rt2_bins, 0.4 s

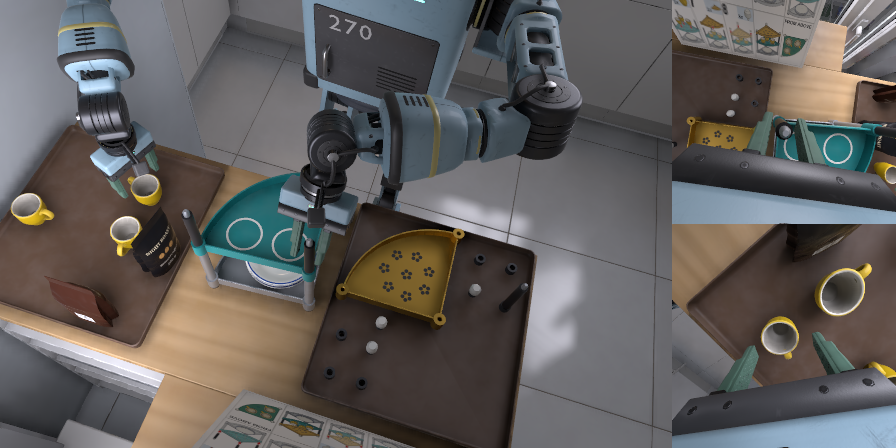R 477 -365 972, 0 0 -100, 96 -27 0, 76. L 568 59 1139, 43 2 -90, 2 -100 -1, 32. Base. Camera 912 201 1931, -46 -13 -88, -37 93 5

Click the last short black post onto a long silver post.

0 128 128 128 128 128 128 78 121 128 145 128 128 128 181 128 128 128
